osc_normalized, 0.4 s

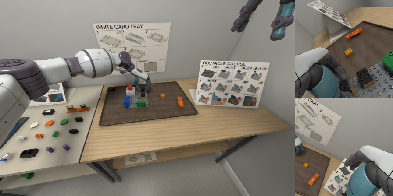R 600 -296 468, 0 0 -100, 100 0 0, 119, tips 21 -14 152, 30 130 154, 6 130 155. L 868 58 56, 1 -2 -100, -10 99 -3, 31, tips 22 -33 153, 30 -84 155, 6 -84 154. Base. Head 2 41. Camera 245 3 503, 75 2 -66, 3 -100 0

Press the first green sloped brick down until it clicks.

[0.000, 0.000, 0.000, 0.000, 0.000, 0.000, -1.00, 0.000, 0.000, 0.000, 0.000, 0.000, 0.000, 0.000, 0.000, 0.000, -0.084, -0.023, 0.155, -0.007, 0.000, 0.000, 0.28, 0.000, 0.032, 0.000, 0.000, -0.027, 0.000, 0.000, -0.020, 0.000, 0.000, 0.000, 0.000, 0.000, 0.000]
